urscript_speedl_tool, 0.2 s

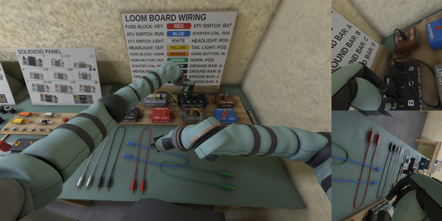R -15 398 236, -8 65 75, -90 27 -33, 12, tips 14 22 90, 14 57 91, 6 36 63. L 112 475 533, 9 99 -7, -81 3 -59, 0, tips 9 -31 104, 14 -48 106, 5 -38 53. Base. Head 14 43. Camera 544, -2 74 67, 100 2 0

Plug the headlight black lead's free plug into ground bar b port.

speedl(in_tool([0.000, 0.000, 0.000, 0.00, 0.00, 0.00]), a=5) # right
rq_move(217) # right
set_thumb([0.000, 0.000, 0.000]) # right
set_index([0.000, 0.000, 0.000]) # right
set_middle([0.000, 0.000, 0.000]) # right
speedl(in_tool([-0.001, 0.002, 0.016, 0.00, 0.00, 0.00]), a=5) # left
rq_move(255) # left
set_thumb([0.007, -0.019, -0.013]) # left
set_index([0.008, 0.018, -0.015]) # left
set_middle([0.000, 0.000, 0.000]) # left
set_base([0.000, 0.000, 0.00])
set_head([0.00, 0.00])
